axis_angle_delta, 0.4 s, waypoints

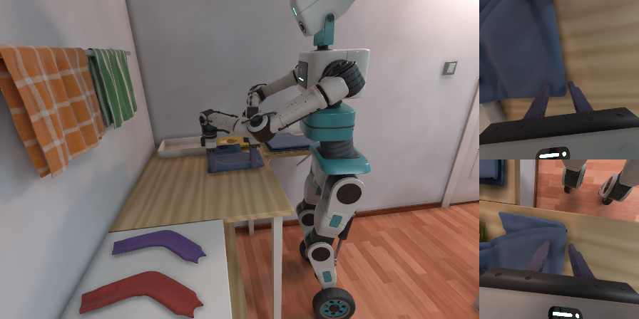R 362 -51 814, 3 -18 -98, -16 97 -18, 49. L 556 -15 815, 3 -17 -98, -16 97 -18, 49. Base. Camera 343 1086 1322, 7 -92 -40, -100 -5 -6

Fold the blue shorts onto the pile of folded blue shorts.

right position: 0.0 0.0 -1.4; gripper: 4.6
left position: 0.1 0.0 -1.4; rotation: 1.00 0.01 0.00 0.5
base: 0.0 0.0 0.0
